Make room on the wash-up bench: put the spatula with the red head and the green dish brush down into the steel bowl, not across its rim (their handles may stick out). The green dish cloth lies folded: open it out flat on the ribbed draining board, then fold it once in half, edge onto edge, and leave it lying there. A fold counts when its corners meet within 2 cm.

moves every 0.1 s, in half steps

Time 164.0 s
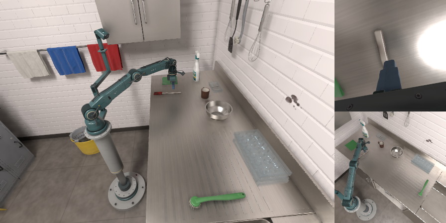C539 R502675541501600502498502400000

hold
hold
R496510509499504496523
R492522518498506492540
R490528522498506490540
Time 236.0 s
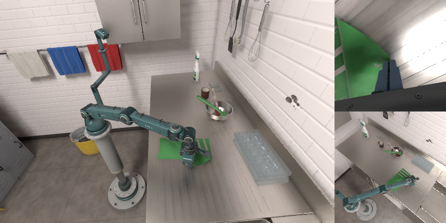C539 R517684364505600503472504404002

R511484514499506496500
R523470532499514494500
R538464553498520492500
R544470564500526492500
R548480572500528492500
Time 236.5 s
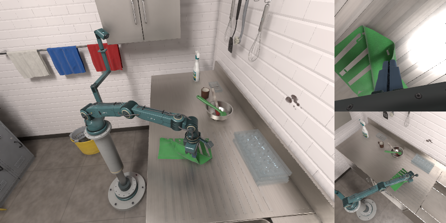C539 R525678375510599501457505410002

R550490575502528489500
R551496577502528489500
R551498577502528489500
R548502574502526491500
R545506568500524492500
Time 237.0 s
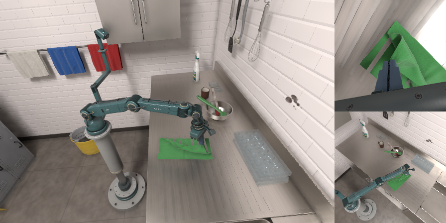C539 R538677394518598499438511422001

R542512563500522492500
R539520559500520492500
R535532550501516494500
R529538541501510496500
R521538530500506498500
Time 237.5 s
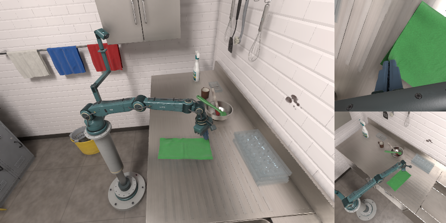C539 R546683406523597496429514431001

R515532523500504498521
R509520512
hold
R500502500
hold
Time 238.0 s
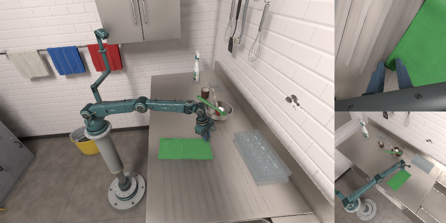C539 R548688409524597496428515433022

hold
R500496500500500500503
R502478502
R498456502500500498510
R480440504498492502500
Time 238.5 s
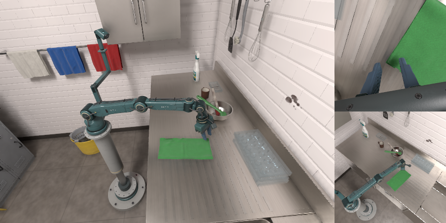C539 R548682409524597496428515432035

R460430504497486507514
R446438503498480509500
R435448501498478509500
R427456503498474509514
R415454503496470511500
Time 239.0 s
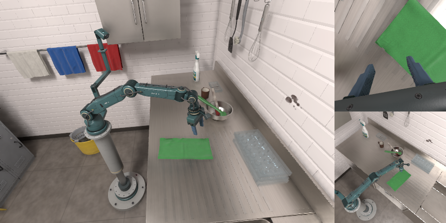C539 R532668410518598497441508419063

R401448504496466511514
R393448504497464513500
R388452503499462515515
R388460503499462515500
R388464503499462513512
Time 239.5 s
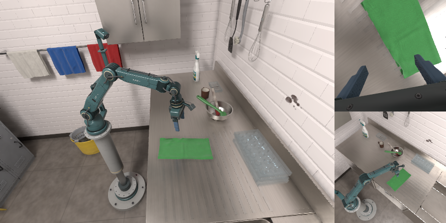C539 R505656412508600499470502405102

R391468504499462513500
R400472502499464513506
R421480502500472510500
R445486501500482508500
R472492502501490506500
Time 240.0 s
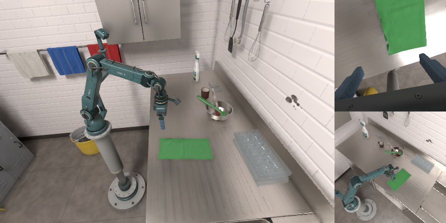C539 R485650412501600500494500400110

R490496500
hold
hold
hold
R510500516500508500500
R520498535500516500500
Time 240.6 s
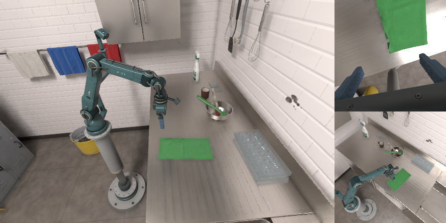C539 R486650414500600500491500400110

R530498557500524500500
R537496570500530500500
R543494581500534500500
R544494583500534500500
R546496584500536500500
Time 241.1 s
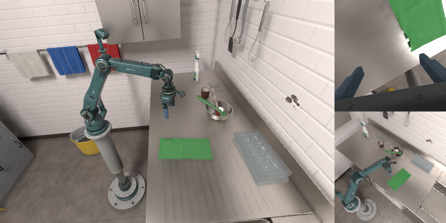C539 R496649433500600500465500406110

R546496582500536500500
R543496579500534500500
R537496572500530498500
R528496555500522498500
R520498537502514500500
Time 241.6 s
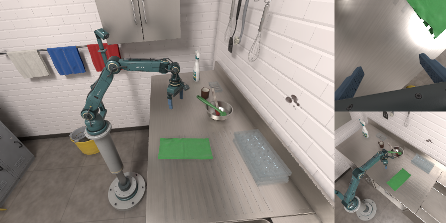C539 R505648450500600499443500418110

R510498518502508500500
hold
hold
hold
hold
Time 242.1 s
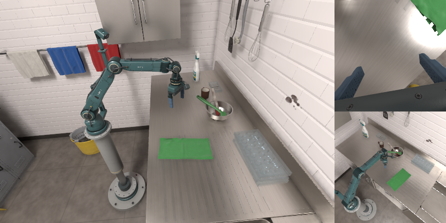C539 R506648451500600500441500420110

hold
hold
hold
hold
hold
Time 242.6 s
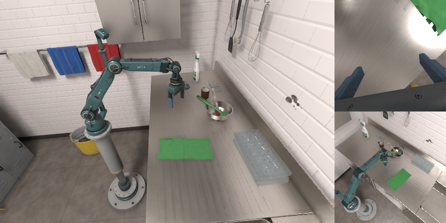C539 R506648451500600500441500419110

done
